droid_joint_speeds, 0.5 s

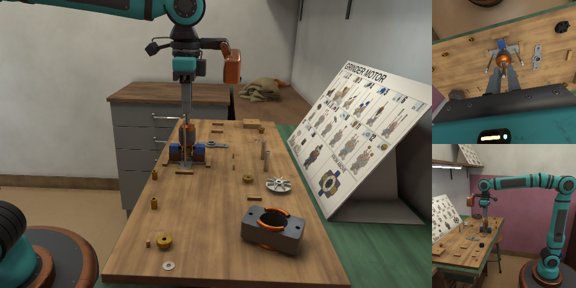R joints -20 -6 103 0 82 7, 568 181 167, 0 0 -100, -22 98 0, 15. Camera 807 -484 357, -22 90 -38, 97 25 2

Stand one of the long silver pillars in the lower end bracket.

[0.02, 0.05, -0.20, 0.00, 0.15, -0.12, 0.87]
